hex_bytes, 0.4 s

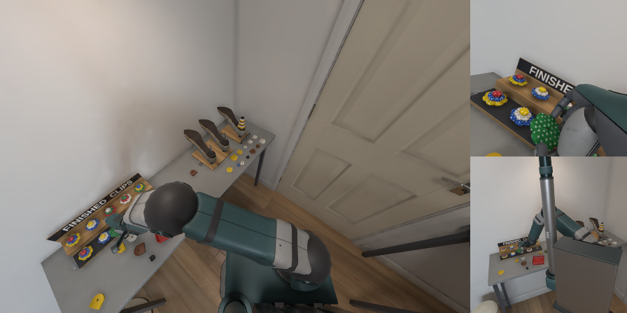R -512 736 161, -37 91 -18, -82 -23 52, 29, tips 16 17 107, 16 78 108, 7 44 67. Base. Camera 802, 0 79 61, 100 0 0

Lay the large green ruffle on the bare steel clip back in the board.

3988FA6865DB8C79F9BDE800800800800800800800800800800800800
